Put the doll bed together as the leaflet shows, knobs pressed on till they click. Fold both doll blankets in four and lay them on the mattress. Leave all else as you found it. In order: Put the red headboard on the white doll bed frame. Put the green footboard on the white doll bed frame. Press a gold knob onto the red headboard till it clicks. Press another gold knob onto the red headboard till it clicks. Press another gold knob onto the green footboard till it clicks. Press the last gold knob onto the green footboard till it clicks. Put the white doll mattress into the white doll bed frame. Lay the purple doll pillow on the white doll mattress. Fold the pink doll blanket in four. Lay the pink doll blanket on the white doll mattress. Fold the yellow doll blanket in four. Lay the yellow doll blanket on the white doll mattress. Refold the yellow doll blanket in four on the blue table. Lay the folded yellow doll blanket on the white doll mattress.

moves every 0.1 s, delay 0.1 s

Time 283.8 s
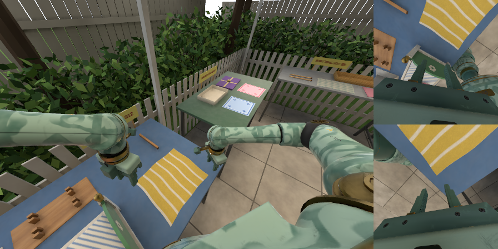C543 R533650327500600499456501590042e600572309 L457609291495599491592501461044e398526263 E478543

R487533499501470500500 L533548490498508501500
R487532499501473501497 L529551489498508500497
R491521499500483501500 L527553488499508500500
R497507500500494500500 L527553488499507501500
L526554487498507501500
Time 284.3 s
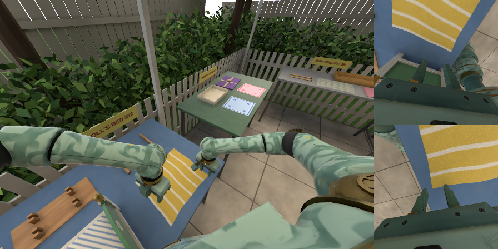C543 R528665327500600499423500564039e591582309 L473634286492599487586501449041e416544276 E478543

R500499500501500500500 L526553487498508501500
L526553488499508500500
L524549489499507500500e526550491
L514530493e514536491
L505511497e504514495
